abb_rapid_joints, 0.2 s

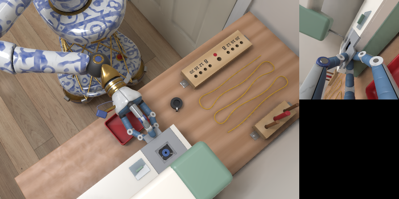R joints 61 91 74 129 -14 -54 102, 641 74 72, 96 27 -8, -8 -1 -100, 9, tips 0 -11 147, 13 8 147, -9 7 149. Torso joints 399. Base. Camera 754 21 747, -29 12 -95, 38 92 0
MoveAbsJ [60.7,90.9,74.1,128.8,-14.1,-53.6,102.1], vmax, fine, tool0;
g_MoveTo 8.8;
Set_thumb [0.0,-10.8,147.2];
Set_index [12.8,8.1,146.9];
Set_middle [-8.6,7.2,148.9];
Set_torso [398.8];
Set_base [0.0,0.0,0.0];

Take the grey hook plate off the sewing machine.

g_MoveTo 25.0;
Set_thumb [0.0,19.6,124.7];
Set_index [-22.7,-13.2,114.2];
Set_middle [25.7,-15.4,112.2];
Set_base [0.3,0.0,0.0];
